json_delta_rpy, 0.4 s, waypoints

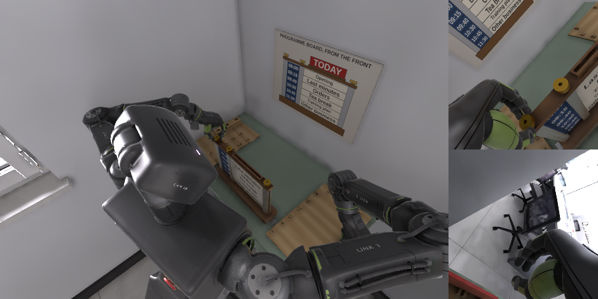R 334 -330 140, -38 5 -92, -32 -95 8, 13, tips 15 33 124, 24 61 125, 6 60 125, -10 40 66, -21 39 60. L 415 262 251, 0 1 -100, -87 48 1, 19, tips 17 -31 124, 23 -64 125, 6 -64 125, -10 -40 60, -21 -40 55. Base. Camera -59 -276 939, 47 50 -73, 63 -77 -12

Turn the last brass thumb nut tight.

{"right": {"position": {"x": 0.0, "y": 0.1, "z": 0.0}, "thumb": {"thumb_x": 0.1, "thumb_y": -0.3, "thumb_z": 0.1}, "index": {"index_x": -0.1, "index_y": 0.6, "index_z": 0.3}, "middle": {"middle_x": 0.0, "middle_y": 0.2, "middle_z": 0.1}, "ring": {"ring_x": 0.0, "ring_y": 0.1, "ring_z": -0.5}, "little": {"little_x": 0.2, "little_y": 0.0, "little_z": 0.1}}, "left": {"position": {"x": 1.6, "y": 1.2, "z": -0.8}, "rotation": {"roll": -0.1, "pitch": -0.1, "yaw": -41.0}, "grip": 0.04, "thumb": {"thumb_x": -1.7, "thumb_y": -10.2, "thumb_z": -3.0}, "index": {"index_x": -0.9, "index_y": 6.5, "index_z": -1.9}, "middle": {"middle_x": -0.1, "middle_y": 5.3, "middle_z": -1.5}, "ring": {"ring_x": 0.0, "ring_y": -1.0, "ring_z": -3.0}, "little": {"little_x": -0.1, "little_y": -0.1, "little_z": -3.0}}, "base": {"forward": 0.0, "left": -0.2, "turn_left": 0.0}}
